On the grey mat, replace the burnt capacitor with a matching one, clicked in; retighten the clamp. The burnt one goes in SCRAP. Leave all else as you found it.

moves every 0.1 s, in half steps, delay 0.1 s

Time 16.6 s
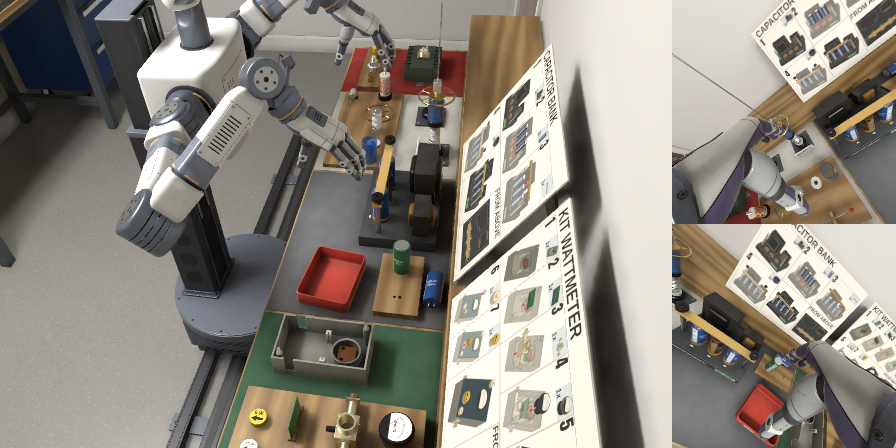C544 R484681480500600500598500481096t515488623i521606624m504606625r487607622l472604602e405679442 L503672561500600500402500519096t515512623i521394624m504394625r487393622l472396602e489638648

hold
B500496500
B500486500
B500471500
B500458500
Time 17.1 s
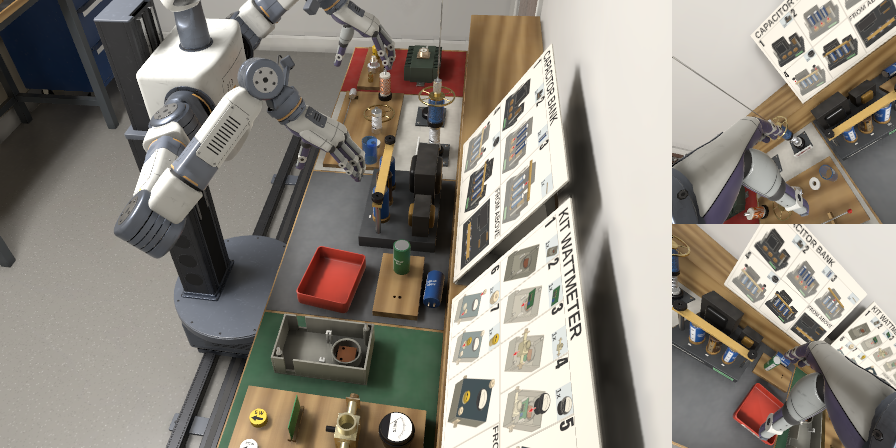C544 R484681477500600500598500481096t515488623i521606624m504606625r487607622l472604602e405679440 L503672559500600499402500519096t515512623i521394624m504394625r487393622l472396602e488638646

B500448500
B500441500
B500438500
B500440501
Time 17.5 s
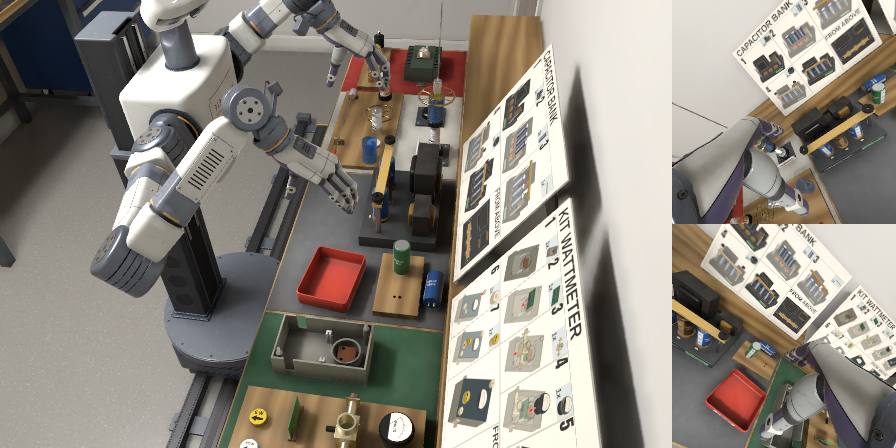C544 R479681453500600500598500481096t515488623i521606624m504606625r487607622l472604602e401679419 L498673535500600500402500519096t515512623i521394624m504394625r487393622l472396602e484638625

B500446501
B500453500
B500464500
B500478500
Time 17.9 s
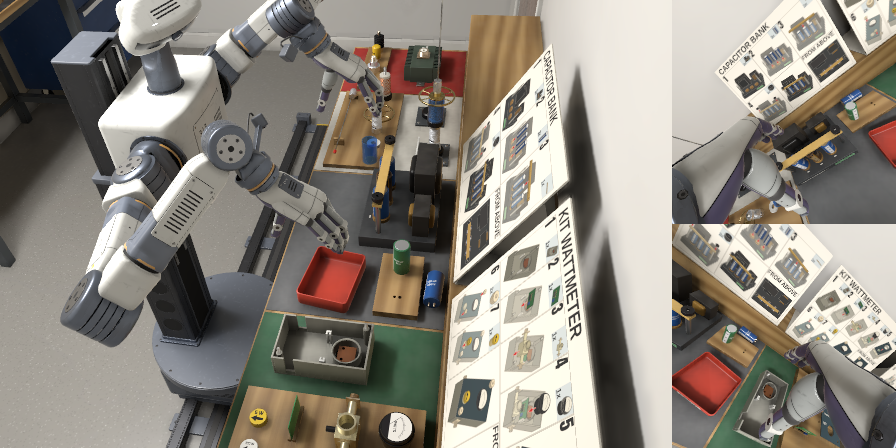C544 R475681431500600501598500481096t515488623i521606624m504606625r487607622l472604602e396679395 L494673512500600500402500519096t515512623i521394624m504394625r487393622l472396602e480638602

hold
hold
B500500500
hold
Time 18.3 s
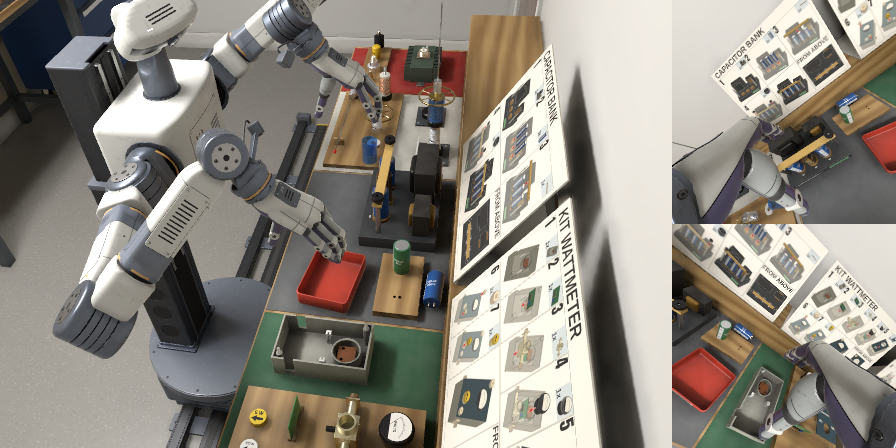C544 R474681428500600500598500481096t515488623i521606624m504606625r487607622l472604602e395679390 L493672510500600500402500519096t515512623i521394624m504394625r487393622l472396602e479638596

Li501500500r500511501l500502501
Li502500500m501500500r500542494l502524507
Lm502500500r502564467l506554496
Li502500500r503552448l507562468
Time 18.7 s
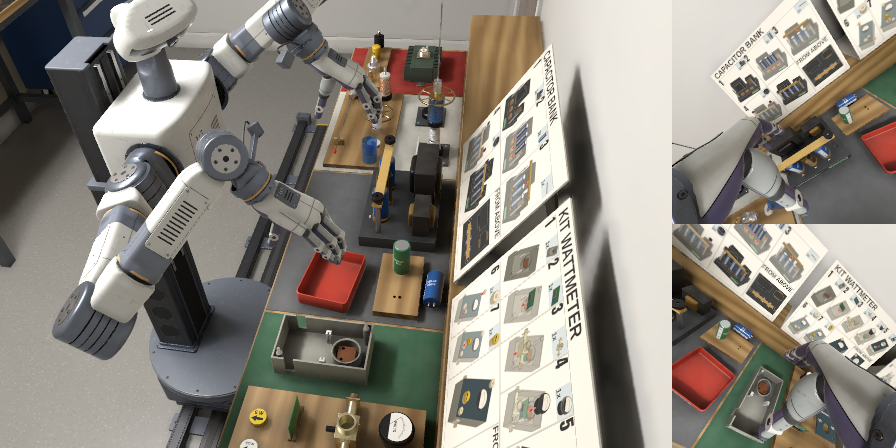C544 R474681427500600500598500481096t515488623i521606624m504606625r487607622l472604602e395679389 L493673509500600500402500519096t515512623i522395624m504394625r487421620l473410608e479638596

Lr502525456l504539454
Ll502512462
Lr500500495l500500484
Lr500499495l501500495
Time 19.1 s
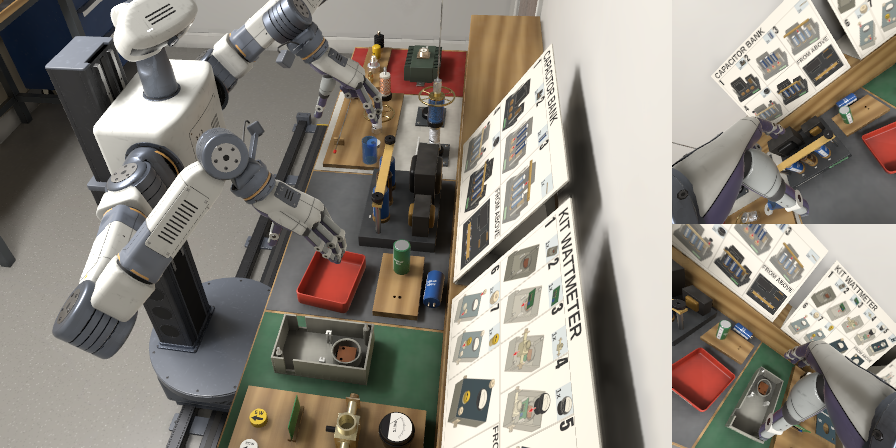C544 R474681427500600500598500481096t515488623i521606624m504606625r487607622l472604602e395679389 L493672509500600500402500519096t515512623i524395624m506394625r490461571l478461563e478638596

hold
Ri501500500r500489501l500498501
Ri502500500m501500500r500458494l502476507 Ll500499499
Rm502500500r502436467l506446496
